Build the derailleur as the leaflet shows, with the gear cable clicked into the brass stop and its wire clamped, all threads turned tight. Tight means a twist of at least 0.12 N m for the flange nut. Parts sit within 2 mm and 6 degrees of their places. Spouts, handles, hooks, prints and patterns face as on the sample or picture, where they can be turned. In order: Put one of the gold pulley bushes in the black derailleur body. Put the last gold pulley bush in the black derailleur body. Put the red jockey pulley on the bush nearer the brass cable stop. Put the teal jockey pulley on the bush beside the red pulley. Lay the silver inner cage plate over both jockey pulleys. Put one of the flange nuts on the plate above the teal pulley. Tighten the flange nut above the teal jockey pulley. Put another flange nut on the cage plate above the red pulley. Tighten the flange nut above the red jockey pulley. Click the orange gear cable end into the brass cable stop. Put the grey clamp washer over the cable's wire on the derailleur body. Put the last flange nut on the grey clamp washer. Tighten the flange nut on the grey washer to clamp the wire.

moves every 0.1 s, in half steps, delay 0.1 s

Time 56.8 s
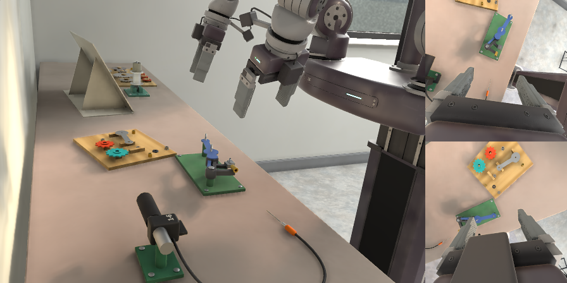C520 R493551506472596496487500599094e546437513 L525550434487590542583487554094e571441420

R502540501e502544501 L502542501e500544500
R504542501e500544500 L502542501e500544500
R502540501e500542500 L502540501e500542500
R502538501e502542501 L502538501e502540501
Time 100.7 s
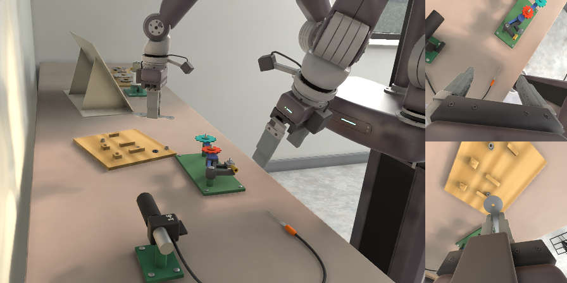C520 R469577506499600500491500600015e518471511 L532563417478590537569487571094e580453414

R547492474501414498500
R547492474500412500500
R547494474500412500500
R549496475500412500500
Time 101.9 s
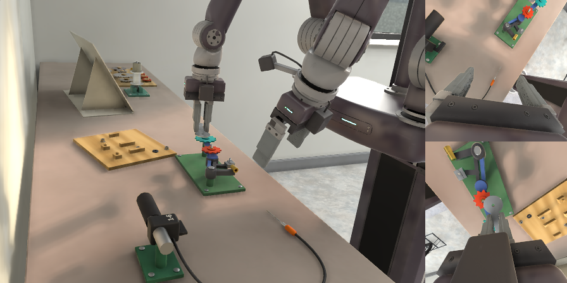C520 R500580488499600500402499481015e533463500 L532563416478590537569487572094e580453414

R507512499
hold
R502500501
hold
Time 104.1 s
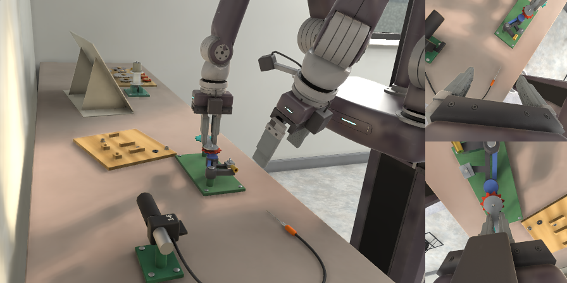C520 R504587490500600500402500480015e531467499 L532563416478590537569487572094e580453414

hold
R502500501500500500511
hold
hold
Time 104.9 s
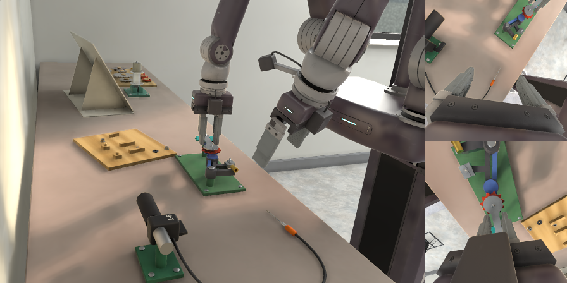C520 R504586490500600500402500480026e531466500 L532563416478590537569487572094e580453414

R481454514500528500500
R471456523498552499500
R466468525498570499500
R469482524500578500500
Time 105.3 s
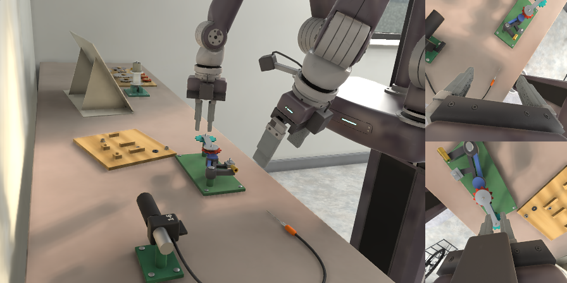C520 R498578493500600499401500513020e533462504 L532563416478590537569487572094e580453414

R470490520500580500500
R473496519500578500500
R475498520500578500500
R475500518500580500500
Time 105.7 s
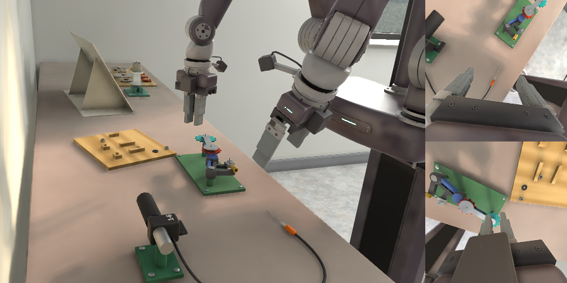C520 R492577498500600500425500566020e530462506 L532563416478590537569487572094e580453414

R475502520500580500500
R475506520500580500500
R473508519500580500500
R473508519500580500500
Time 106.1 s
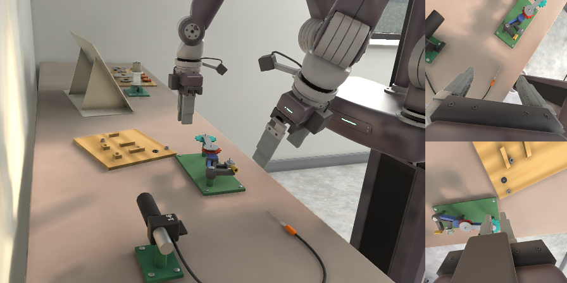C520 R486579502500600500474500596020e526465508 L532563416478590537569487572094e580453414

R471512523500580500500
R469520524500574500500
R466532525500560500500
R467540523499542502500
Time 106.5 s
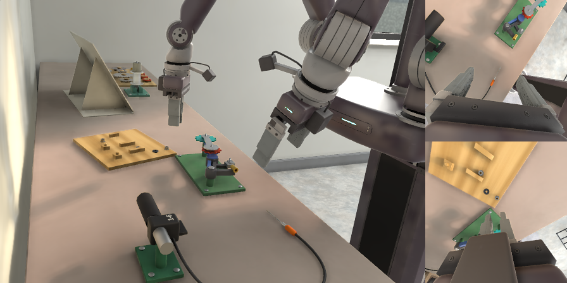C520 R479583507501600500526500597020e520470510 L532563417478590537569487572094e580453414

R478534517499522502500
R493520508
R499508502
R503502499
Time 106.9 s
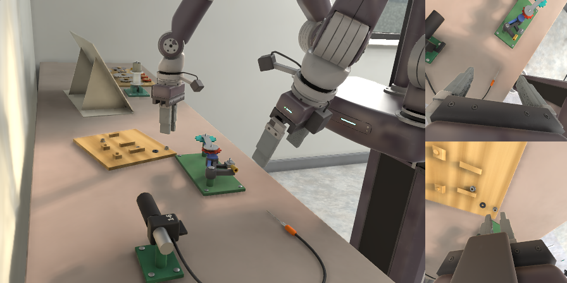C520 R476589509500600500535500594020e516475512 L532563417478590537569487572094e580453414

R503500499
R502500501
hold
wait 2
R501522498
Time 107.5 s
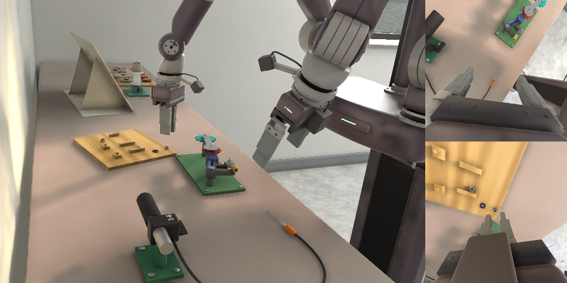C520 R476589509500600500535500594020e516475511 L532563417478590537569487572094e580453414

R500544496
R500550496
R501540498
R502524501
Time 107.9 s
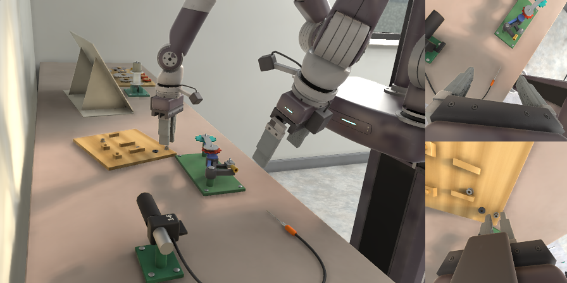C520 R475598508501600500535500594020e512482511 L532563417478590537569487572094e580453414

R502512501
R502504501
hold
hold
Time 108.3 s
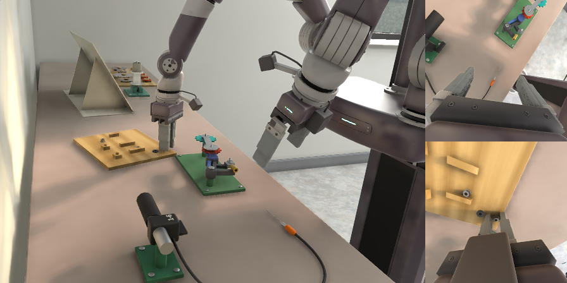C520 R476600508500600500535500594020e511483511 L532563417478590537569487572094e580453414

R500500500500500500480
hold
R503498499
hold
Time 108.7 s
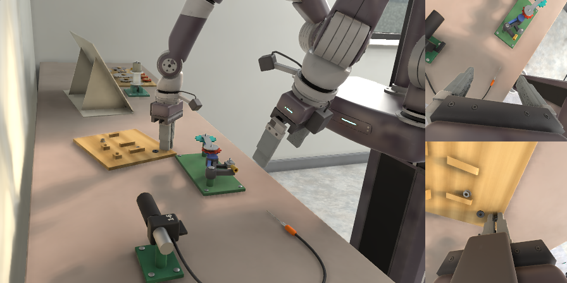C520 R476600508500600500535500594009e511483511 L532563417478590537569487572094e580453414

hold
hold
R502480501
R504458500502498501500
R514434497502482501500
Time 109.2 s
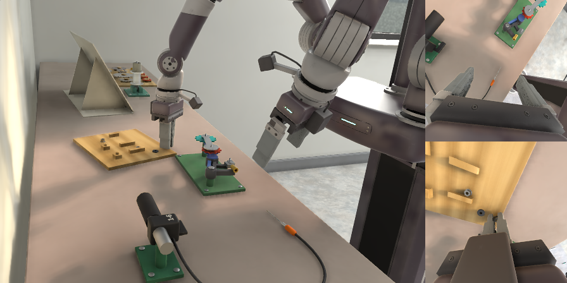C520 R476596508500600500534500594009e513480511 L532563417478590537569487572094e580453414

R524422495500464500500
R526434493501442498500
R526454493501424498500
R522470494501416498500
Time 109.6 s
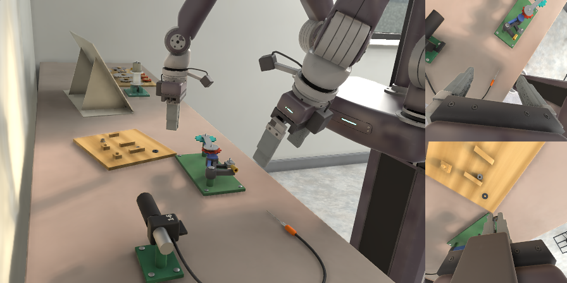C520 R480583507500600501496499600009e521470510 L532563417478590537569487571094e580453414

R521476496500416500500
R521482496500416500500
R519484495500416500500
R519486495503416499500
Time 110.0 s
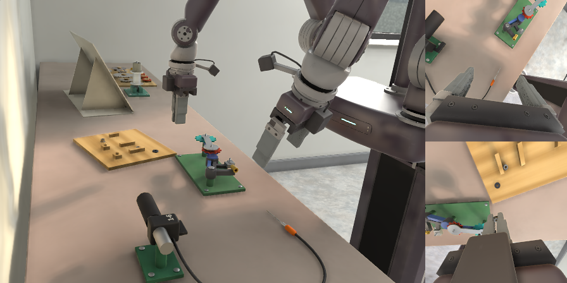C520 R484579506500600500439500579009e525466510 L532563417478590537569487572094e580453414

R519486497502414501500
R519488497500416500500
R519490497500416500500
R519492497500416500500
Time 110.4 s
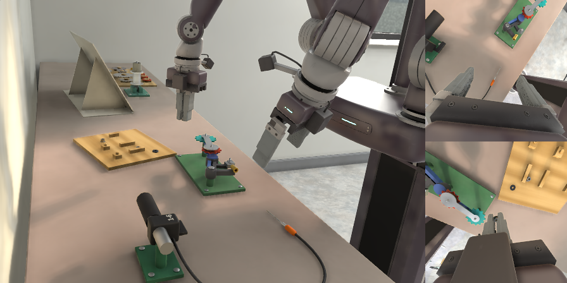C520 R488577505500600500404500530009e528463510 L532563417478590537569487572094e580453414

R517492496500414500500
R519494495500416500500
R519494495502418501500
R519494495502416501500
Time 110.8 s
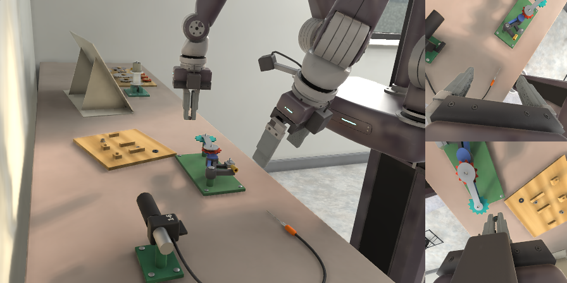C520 R491576504500600500405500469009e531462509 L532563417478590537569487572094e580453414

R519494495500414500500
R519496497500416500500
R520500497500416500500
R523500496500416500500
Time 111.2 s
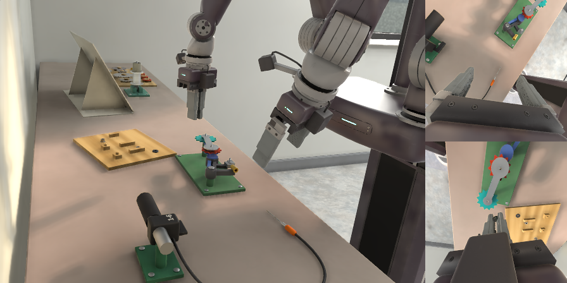C520 R495576503500600500441500419009e533460509 L532563416478590537569487572094e580453414

R525502493500418500500
R529512492500430500500
R531520493500448500500
R523520496499470502500
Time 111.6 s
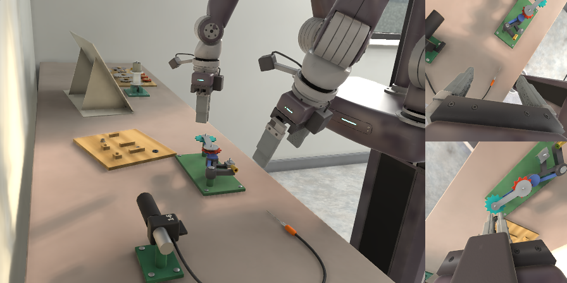C520 R500578501500600500487500401009e534460508 L532563416478590537569487572094e580453414

R512514498
R504508500500498500500
R502504501
R502502501
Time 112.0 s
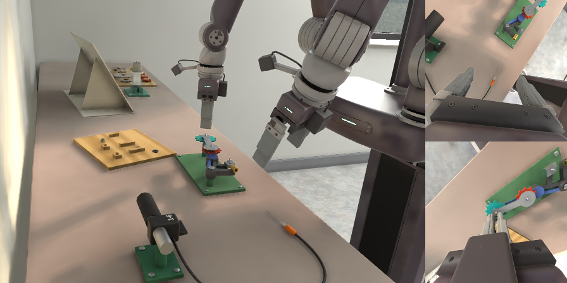C520 R502581501500600500493500400009e533462507 L532563416478590537569487572094e580453414

hold
hold
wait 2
R503506499
R504512500
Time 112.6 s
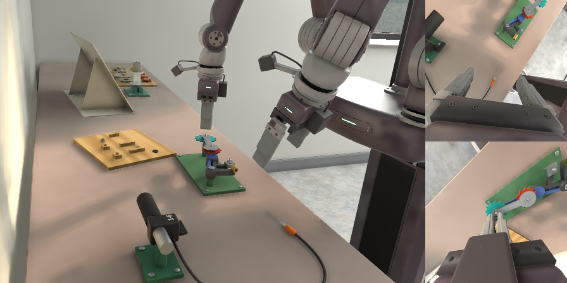C520 R502581501500600500493500400009e533462507 L532563416478590537569487572094e580453414

R504514500
R502512501
R502510501
R502510501
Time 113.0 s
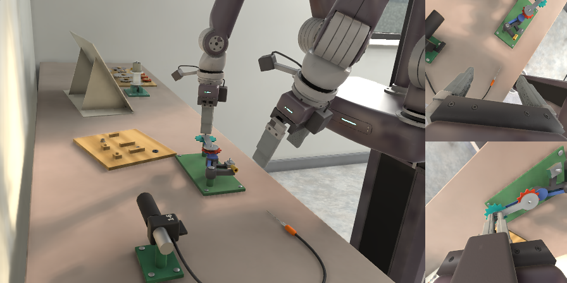C520 R502584501500600500493500400009e531464507 L532563416478590537569487572094e580453414

hold
hold
hold
R502500501500546500500
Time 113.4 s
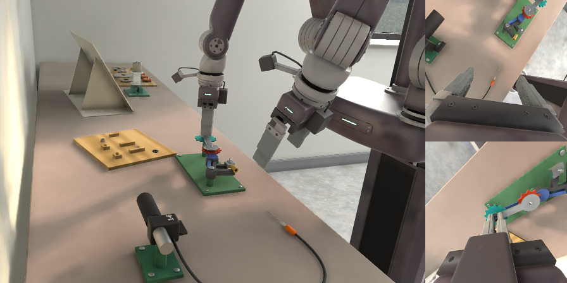C520 R502585501500600500493500400009e530465506 L532563416478590537569487572094e580453414

R502500501500592500500
R502500501498612499500
R501500503498612499500
R501500503500612500500
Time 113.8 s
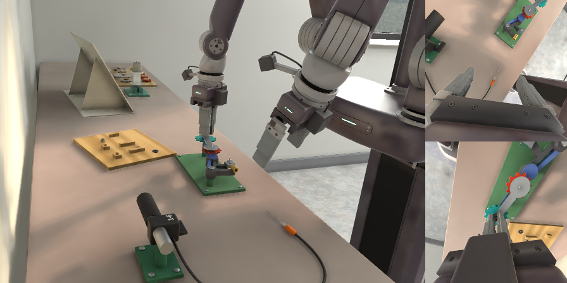C520 R502585500500600500428500431009e530464506 L532563416478590537569487572094e580453414

R501500503500612500500
R501500503500614500500
R501500503500614500500
R503500503498612499500
